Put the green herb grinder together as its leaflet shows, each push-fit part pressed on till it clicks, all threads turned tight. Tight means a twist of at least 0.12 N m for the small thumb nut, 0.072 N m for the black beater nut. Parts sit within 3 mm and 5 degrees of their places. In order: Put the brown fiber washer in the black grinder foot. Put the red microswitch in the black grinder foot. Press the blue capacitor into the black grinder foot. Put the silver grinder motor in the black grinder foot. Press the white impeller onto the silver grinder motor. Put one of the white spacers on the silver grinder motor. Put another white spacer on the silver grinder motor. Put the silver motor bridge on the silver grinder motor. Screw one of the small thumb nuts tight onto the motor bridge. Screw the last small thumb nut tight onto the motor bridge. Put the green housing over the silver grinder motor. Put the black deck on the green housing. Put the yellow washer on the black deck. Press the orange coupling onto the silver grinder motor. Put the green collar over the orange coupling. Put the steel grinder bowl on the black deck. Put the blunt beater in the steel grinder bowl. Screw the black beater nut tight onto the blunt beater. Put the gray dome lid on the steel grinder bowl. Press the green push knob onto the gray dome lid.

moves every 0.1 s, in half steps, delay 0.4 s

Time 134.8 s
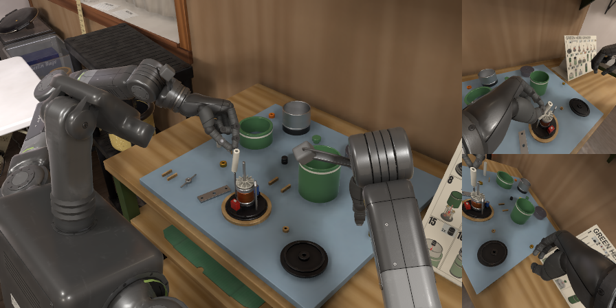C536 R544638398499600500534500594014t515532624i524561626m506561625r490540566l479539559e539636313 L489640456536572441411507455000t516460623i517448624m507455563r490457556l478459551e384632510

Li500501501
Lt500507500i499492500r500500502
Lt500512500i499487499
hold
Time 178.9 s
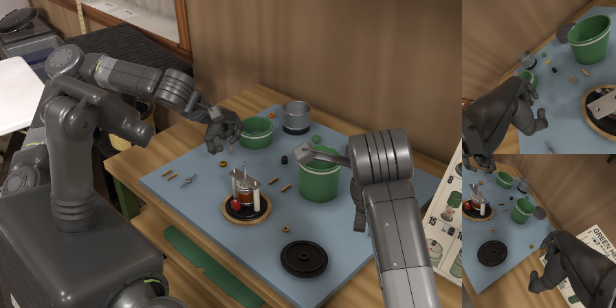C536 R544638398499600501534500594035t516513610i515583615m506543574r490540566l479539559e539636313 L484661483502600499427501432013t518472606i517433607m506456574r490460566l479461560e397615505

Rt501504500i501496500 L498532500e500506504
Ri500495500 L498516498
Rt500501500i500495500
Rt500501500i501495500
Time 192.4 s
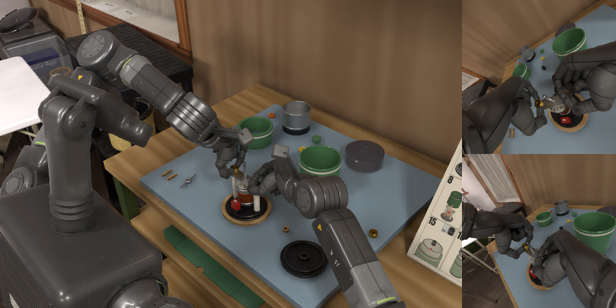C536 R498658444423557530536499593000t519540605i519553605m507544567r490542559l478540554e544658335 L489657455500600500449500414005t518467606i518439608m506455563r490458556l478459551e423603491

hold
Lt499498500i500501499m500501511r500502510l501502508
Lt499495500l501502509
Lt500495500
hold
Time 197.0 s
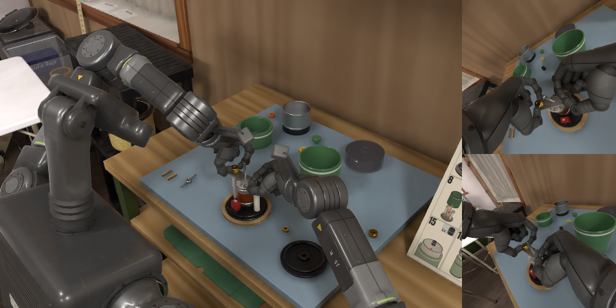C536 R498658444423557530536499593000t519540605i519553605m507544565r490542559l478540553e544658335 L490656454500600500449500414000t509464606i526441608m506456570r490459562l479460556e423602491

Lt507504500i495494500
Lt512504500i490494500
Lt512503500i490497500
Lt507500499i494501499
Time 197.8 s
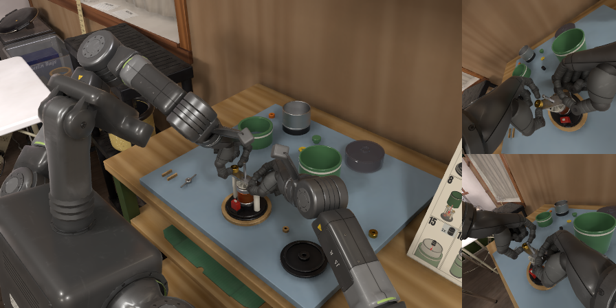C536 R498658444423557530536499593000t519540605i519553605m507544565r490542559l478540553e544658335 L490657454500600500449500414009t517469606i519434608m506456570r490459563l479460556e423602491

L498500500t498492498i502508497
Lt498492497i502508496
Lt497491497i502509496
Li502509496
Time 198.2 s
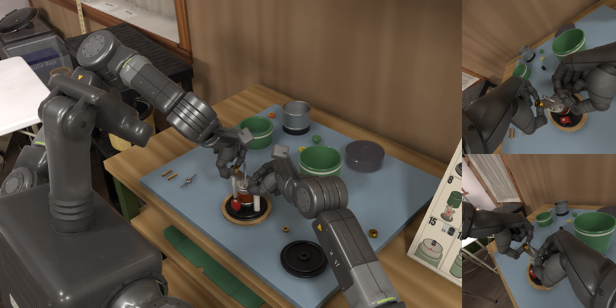C536 R498658444423557530536499593000t519540605i519553605m507544565r490542559l478540553e544658335 L490656454500600500449500414005t518466606i519438608m507456570r490459563l479460556e423602491

Lt497490496i502510496
Li502510496
Lt499489496
Lt497497499i502502499
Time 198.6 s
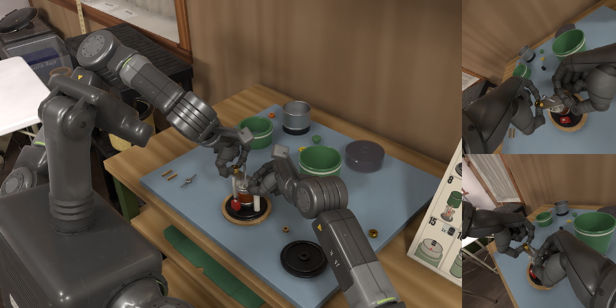C536 R498658444423557530536499593000t519540605i519553605m507544565r490542559l478540553e544658335 L490656454500600500449500414003t515465606i521438609m507456570r490459563l479460556e423602491

Lt497500500i503500500
Lt495502500i503497500
Lt498503500
Lt504504500i497495500
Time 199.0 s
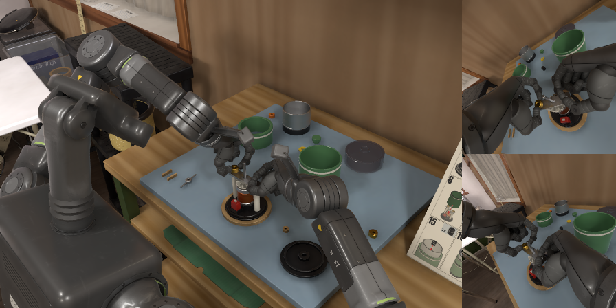C536 R498658444423557530536499593000t519540605i519553605m507544565r490542559l478540553e544658335 L490656454500600500449500414000t509464606i526441608m507456570r490459563l479460556e423602491

Lt510504500i491495500
Lt512504500i488496500
Lt509501500
Lt505498499i497504499
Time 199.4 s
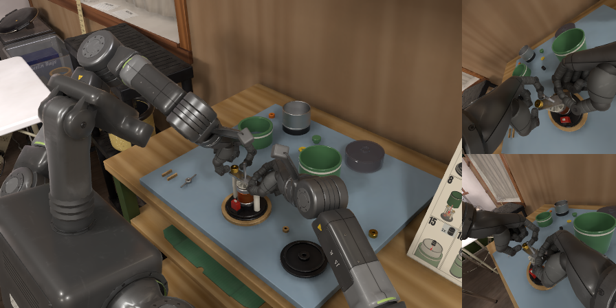C536 R498658444423557530536499593000t519540605i519553605m507544565r490542559l478540553e544658335 L489657454500600500449500414002t504465606i530439608m507456570r490459563l479460556e423602491

Lt502493498i501508498
Lt501491497i502510497
Lt498492498i501509497
hold
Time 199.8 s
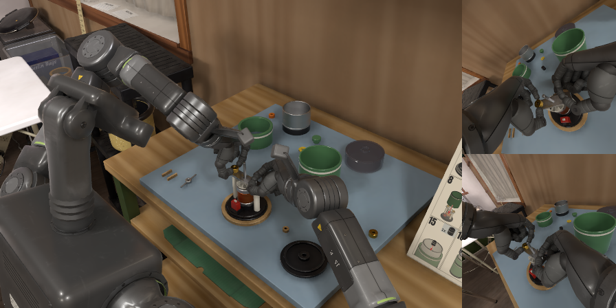C536 R498658444423557530536499593000t519540605i519553605m507544565r490542559l478540553e544658335 L489657454500600500449500414009t518469606i517434608m507456570r490459563l479460556e423602491

Lt497492497i502509496
Lt497492496i503509496
Lt497491496i504509496
Lt497490496i504510496
Lt498490497
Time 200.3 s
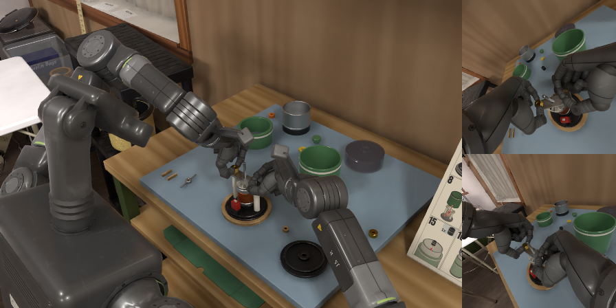C536 R498658444423557530536499593000t519540605i519553605m507544565r490542559l478540553e544658335 L490657454500600500449500414004t517466606i518438608m507456570r490459563l479460556e423602491

Lt499489497i500510496
Li499510496
Lt497499499i503502499
Lt496502499i503498499
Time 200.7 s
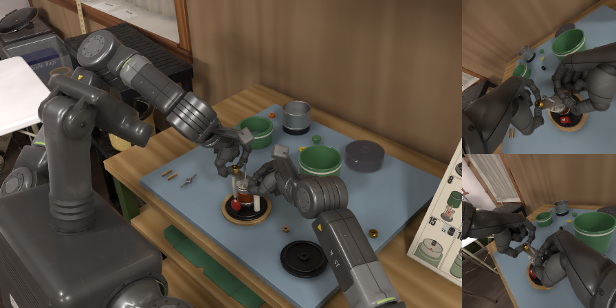C536 R498658444423557530536499593000t519540605i519553605m507544565r490542559l478540553e544658335 L490657454500600500449500414003t512465606i523439608m507456570r490459563l479460556e423602491

Lt497503500
Lt501504500i499495500
Lt508504500i494494500
Lt512504500i490495500
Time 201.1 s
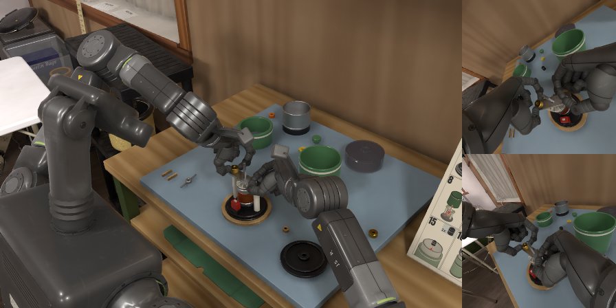C536 R498658444423557530536499593000t519540605i519553605m507544565r490542559l478540553e544658335 L489657454500600500449500414000t507462606i528442608m507456570r490459563l479460556e423602491

Lt511503500i490497500
Lt507499500i495502500
Lt503495499i499507499
Lt500491497i501510497
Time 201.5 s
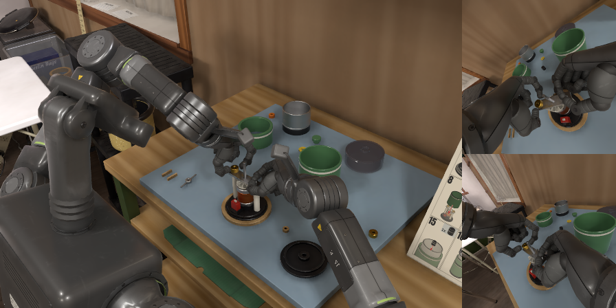C536 R498658444423557530536499593000t519540605i519553605m507544565r490542559l478540553e544658335 L489657454500600500449500414007t510467606i525435608m507456570r490459563l479460556e423602491

Lt498492497i501509497
hold
Lt498492497i502508497
Lt497492497i503509496
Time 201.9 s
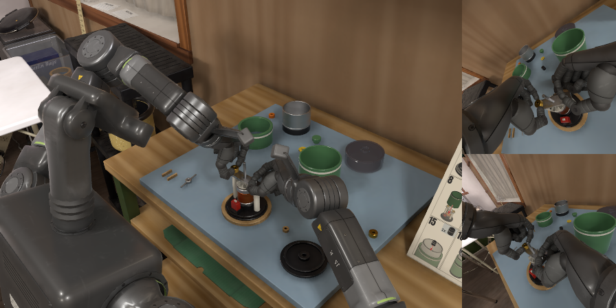C536 R498658444423557530536499593000t519540605i519553605m507544565r490542559l478540553e544658335 L489657454500600500449500414005t519467606i518438608m507456570r490459563l479460556e423602491

Lt497491497i504509496
Lt497491496
Lt497490496i502510496
Lt499490497i501510496
Lt500490497i500510496
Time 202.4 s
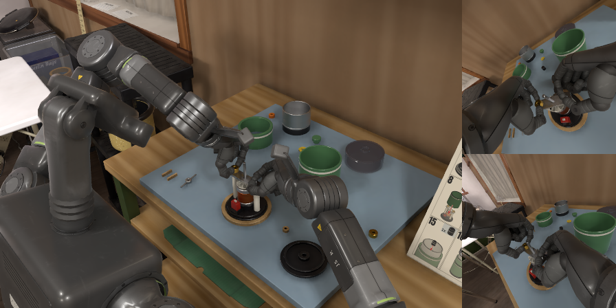C536 R498658444423557530536499593000t519540605i519553605m507544565r490542559l478540553e544658335 L489657454500600500449500414004t516466606i519438608m507456570r490459563l479460556e423602491

Lt497498500i502502500
Lt496500500i503500500
Lt496502500i503497500
Lt499504500i501496500
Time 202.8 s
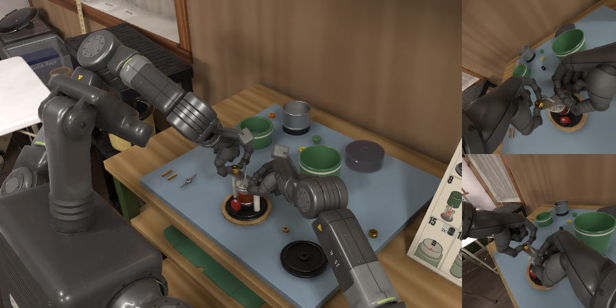C536 R498658444423557530536499593000t519540605i519553605m507544565r490542559l478540553e544658335 L490656454500600500449500414001t510464606i525440608m507456570r490459563l479460556e423602491

Lt505504499i496495499
Lt511504499i491495499
Lt512503500i489496500
Lt509501500i493500500
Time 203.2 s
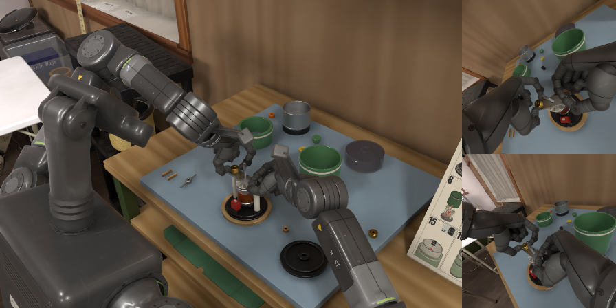C536 R498658444423557530536499593000t519540605i519553605m507544565r490542559l478540553e544658335 L489657454500600500449500414001t505464606i530440608m507456570r490459563l479460556e423602491

Lt504497499i498505499
Lt501492498i501509498
Lt500491497i501510497
Lt498492498
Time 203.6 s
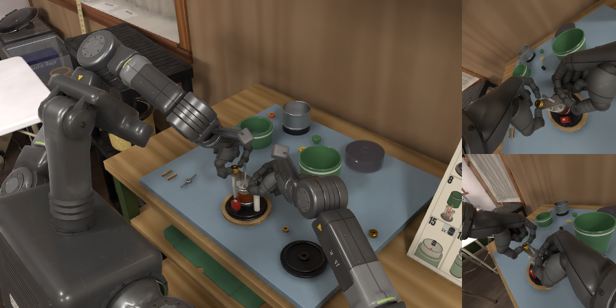C536 R498658444423557530536499593000t519540605i519553605m507544565r490542559l478540553e544658335 L489657454500600500449500414009t517469606i519434608m507456570r490459563l479460556e423602491

hold
Lt497492497i502509496
Lt497492497i504509496
Lt496491496
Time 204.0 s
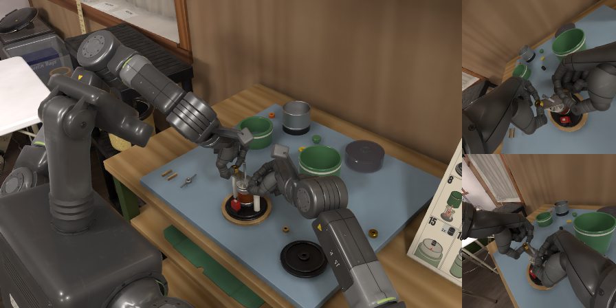C536 R498658444423557530536499593000t519540605i519553605m507544565r490542559l478540553e544658335 L490657454500600500449500414005t519466606i518438608m507456570r490459563l479460556e423602491

Lt496490496i503510496
Li501511496
Lt499489496i501511496
hold
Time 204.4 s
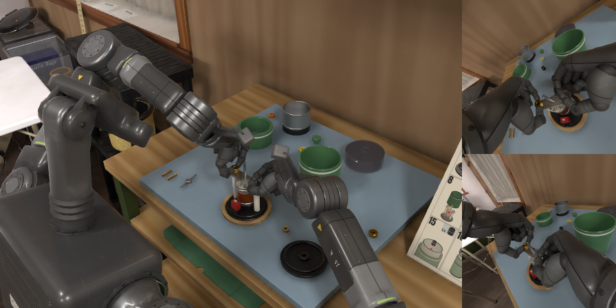C536 R498658444423557530536499593000t519540605i519553605m507544565r490542559l478540553e544658335 L490656454500600500449500414004t515465606i521438608m507456570r490459563l479460556e423602491

Lt497499500i503501500
Lt496502500i503497500
Lt497503500
Lt502504500i498495500
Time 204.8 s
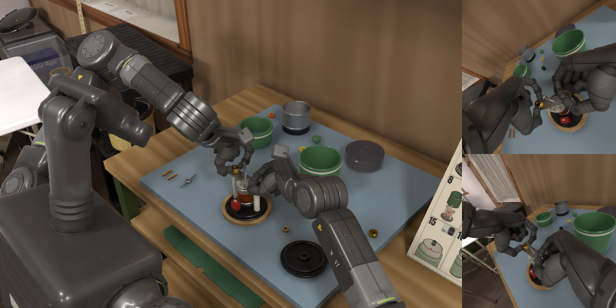C536 R498658444423557530536499593000t519540605i519553605m507544565r490542559l478540553e544658335 L490656454500600500449500414001t509464606i526441608m507456570r490459563l479460556e423602491

Lt508504500i492494500
Lt512504500i488495500
Lt510502499i491498499
Lt506498499i496503499
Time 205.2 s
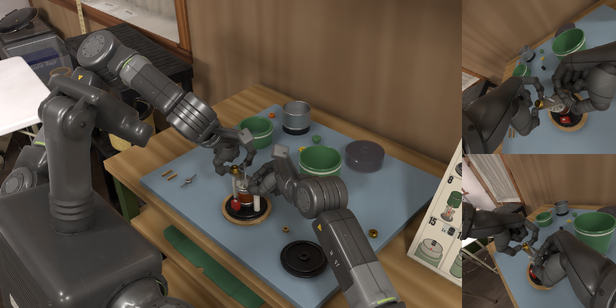C536 R498658444423557530536499593000t519540605i519553605m507544565r490542559l478540553e544658335 L489657454500600500449500414003t505465606i530439608m507456570r490459563l479460556e423602491

Lt502494498i500508498
Lt501491498i502510498
Lt499492498i502509498
Lt498492498i501508497
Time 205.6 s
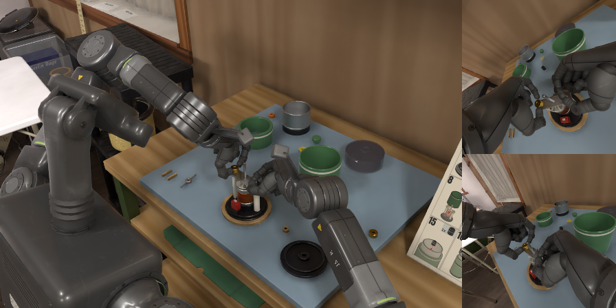C536 R498658444423557530536499593000t519540605i519553605m507544565r490542559l478540553e544658335 L489657454500600500449500414009t518469606i518434608m507456570r490459563l479460556e423602491

Li501508496
Lt497492497i502509496
Lt497491496i504509496
Lt497491496
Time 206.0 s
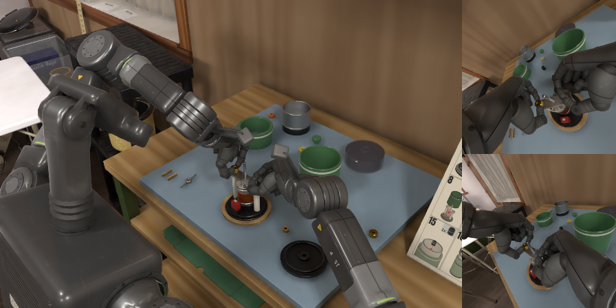C536 R498658444423557530536499593000t519540605i519553605m507544565r490542559l478540553e544658335 L489656454500600500449500414004t518466606i519438609m507456570r490459563l479460556e423602491

Lt497490496i502510496
Li500510496
Lt500489497i500510496
Lt497498499i503502499
